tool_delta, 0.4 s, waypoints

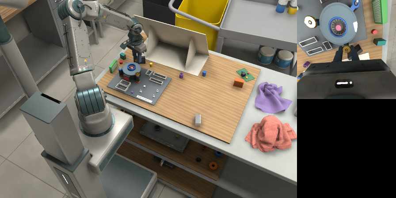R -99 1088 1208, 0 100 1, -74 0 67, 24. Base. Camera 1180, -3 77 64, 100 3 0

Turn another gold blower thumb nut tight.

R501501500500500498512 B500500501
